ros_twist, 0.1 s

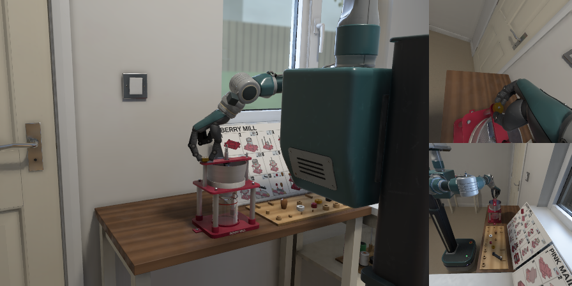R 491 68 224, -1 0 -100, 64 77 0, 18, tips 14 31 124, 24 63 125, 7 65 125, -9 40 60, -21 39 55. Base. Camera -409 549 445, 86 -49 -18, -49 -87 2

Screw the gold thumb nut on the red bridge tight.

twist: {linear: {x: 0.000, y: 0.000, z: 0.000}, angular: {x: -0.01, y: -0.03, z: -1.75}}
gripper: {position: 0.003}
thumb: {thumb_x: 0.000, thumb_y: 0.000, thumb_z: 0.000}
index: {index_x: 0.000, index_y: 0.000, index_z: 0.000}
middle: {middle_x: 0.000, middle_y: 0.000, middle_z: 0.000}
ring: {ring_x: 0.000, ring_y: 0.000, ring_z: 0.000}
little: {little_x: 0.000, little_y: 0.000, little_z: 0.000}
cmd_vel: {linear: {x: 0.000, y: 0.000}, angular: {z: 0.00}}
